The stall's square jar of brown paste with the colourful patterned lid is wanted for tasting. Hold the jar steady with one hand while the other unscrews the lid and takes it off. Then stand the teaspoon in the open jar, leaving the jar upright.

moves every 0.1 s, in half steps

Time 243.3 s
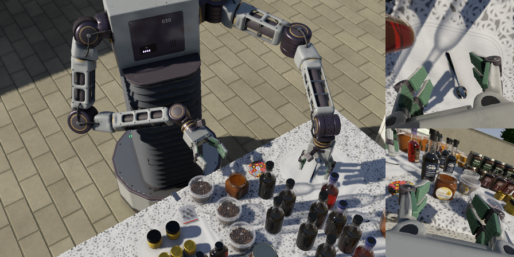C547 R508830521556522420418500443083e376830578 L600837511499600500413499550084e587765611

L504530499
L498518501
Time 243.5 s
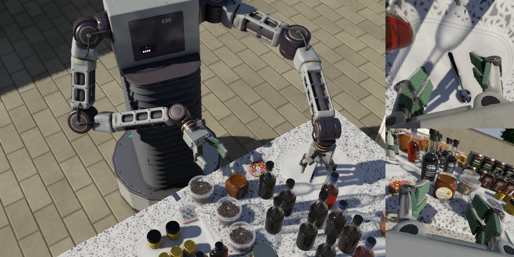C547 R508830521556522420418500443083e376830578 L601841511500600499413500550084e587766611

L497508502
hold
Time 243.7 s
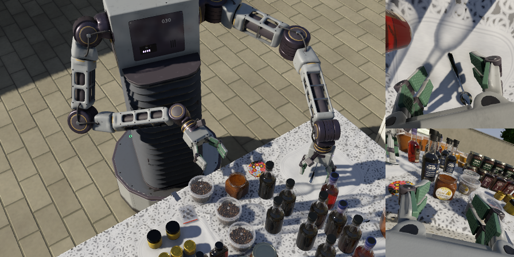C547 R508830521556522420418500443083e376830578 L601842511500600499413501550084e587767611

hold
hold
L497498502500498500460
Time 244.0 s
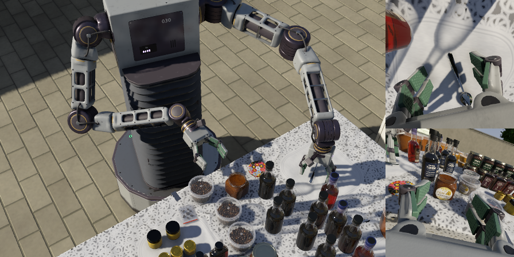C547 R508830521556522420418500443083e376830578 L601842511500600499413501550084e587767611

L493500505500496500460
L490502507500492500460
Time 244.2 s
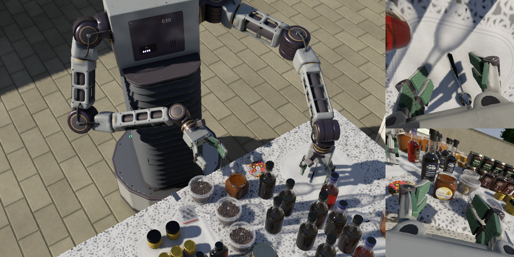C547 R508830521556522420418500443083e376830578 L601843511500600499413501549075e587767611

L490502507501492502461
L490502507499494503500
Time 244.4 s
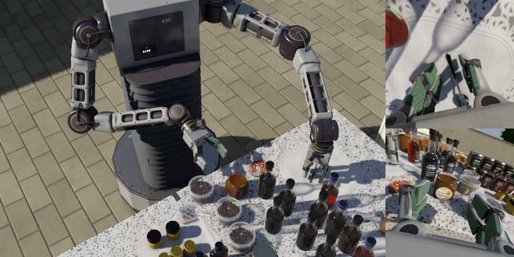C547 R508830521556522420418500443083e376830578 L600843512500600500411500546036e587767611

L491502504498496501500
L495504503500496500500
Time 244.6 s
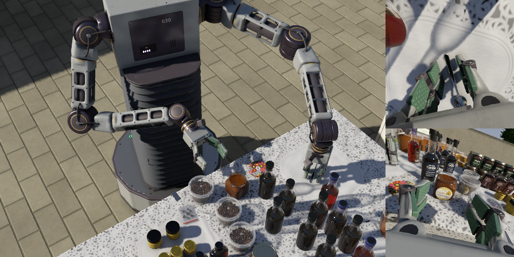C547 R508830521556522420418500443083e376830578 L599844512499600499410500544036e587767612

L497506502
L497508502
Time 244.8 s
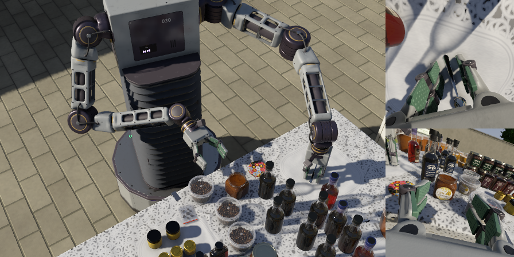C547 R508830521556522420418500443083e376830578 L599845512499600499410500543036e587768612

L498508501
L498506501
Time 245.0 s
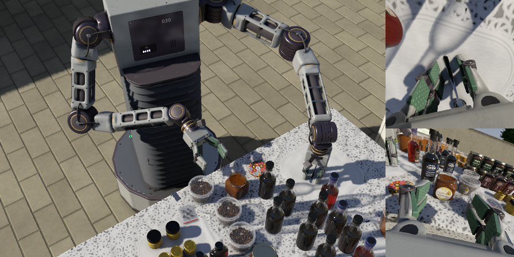C547 R508830521556522420418500443083e376830578 L599846512499600499410499543036e587768611

L497496502
hold
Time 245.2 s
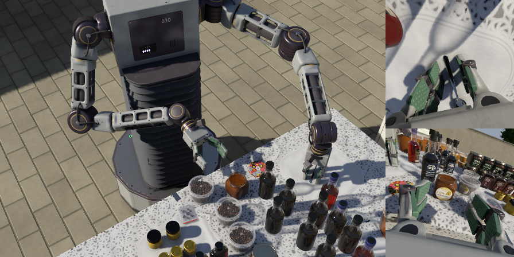C547 R507830521556522420418500443083e376830578 L599846513499600500410499543036e587768611

hold
hold
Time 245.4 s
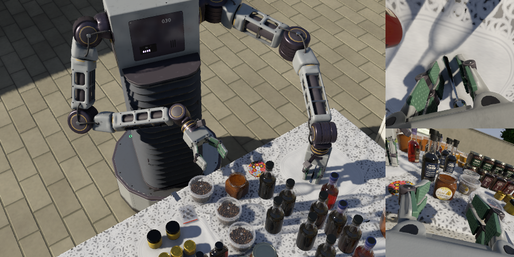C547 R508830521556522420418500443083e376830578 L599846513499600499410499543036e587768612

hold
hold
L498496501500500500464
